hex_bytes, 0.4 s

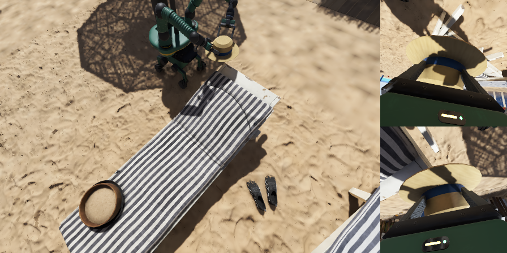R 153 860 1052, 65 68 34, -47 1 88, 103. L 243 860 1159, -23 68 -70, 95 0 -32, 105. Base. Camera 1532, -6 93 36, 100 7 0

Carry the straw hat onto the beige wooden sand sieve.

8008008008008008001588008008008008008000F37E86F37FA
